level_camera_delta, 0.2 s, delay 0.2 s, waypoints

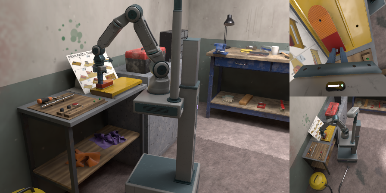R -311 492 1720, 0 100 0, 63 0 -78, 14. Base. Camera 1433, 0 33 94, 100 0 0

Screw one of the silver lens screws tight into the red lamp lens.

R499500501500395501501 B499500500
